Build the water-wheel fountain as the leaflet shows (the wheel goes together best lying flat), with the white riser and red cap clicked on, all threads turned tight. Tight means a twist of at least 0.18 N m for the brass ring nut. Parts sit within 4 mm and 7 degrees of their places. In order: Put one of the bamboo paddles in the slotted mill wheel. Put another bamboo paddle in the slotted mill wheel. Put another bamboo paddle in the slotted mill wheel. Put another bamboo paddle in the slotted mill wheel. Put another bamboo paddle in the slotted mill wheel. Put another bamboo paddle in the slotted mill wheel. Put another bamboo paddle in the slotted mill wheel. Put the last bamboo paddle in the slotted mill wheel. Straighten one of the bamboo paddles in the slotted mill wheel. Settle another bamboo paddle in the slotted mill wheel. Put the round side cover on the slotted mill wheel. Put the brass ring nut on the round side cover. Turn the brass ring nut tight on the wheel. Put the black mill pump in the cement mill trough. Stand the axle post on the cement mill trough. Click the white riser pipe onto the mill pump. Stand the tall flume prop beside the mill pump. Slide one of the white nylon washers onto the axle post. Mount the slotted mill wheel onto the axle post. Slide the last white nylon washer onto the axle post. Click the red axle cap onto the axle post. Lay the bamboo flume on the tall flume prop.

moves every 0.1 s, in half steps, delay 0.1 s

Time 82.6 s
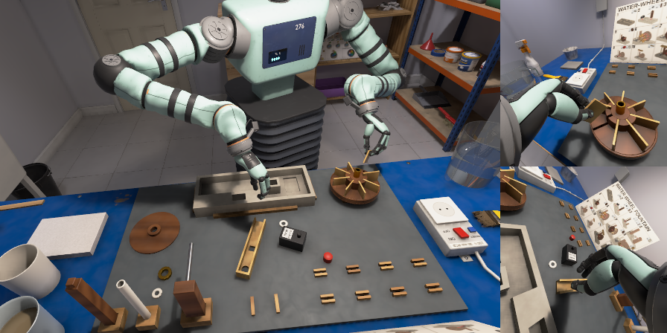C541 R496628374500600500557500418016t512525605i517554606m503553605e414558408 L580631411468584456421502562000t513466604i518454605m503454605e624614498

L489488488546496460500
L487488487542498462500
L489492488530498473500
L491500492517498486500
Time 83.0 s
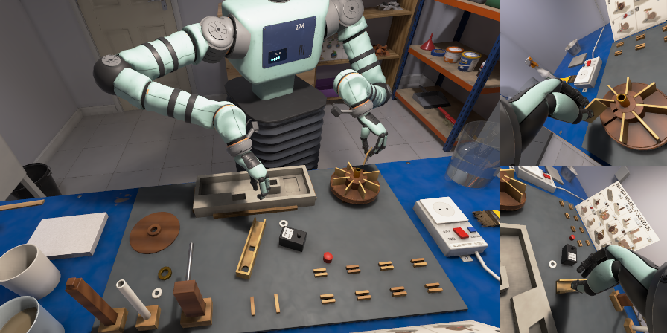C541 R496628374500600500557500418016t512525605i517554606m503553605e414558408 L578629409497599490421504562000t513466604i518454605m503454605e606620480

L493504496508498494500
L497504497
hold
L500500500
